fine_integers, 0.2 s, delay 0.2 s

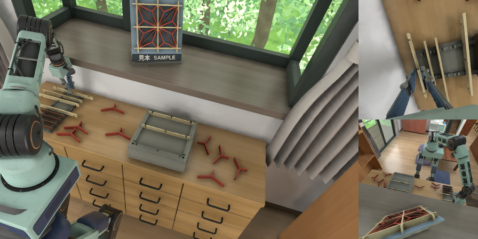R 639 309 70, 21 -1 -98, -98 0 -21, 18. Base. Camera -269 -451 934, 71 11 -69, 26 -96 12
63908,30926,6998,-21116,21176,-2255,1801,0,0,0

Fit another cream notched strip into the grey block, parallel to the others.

63895,30887,6728,-21114,21157,-2262,1800,-18,19,-3
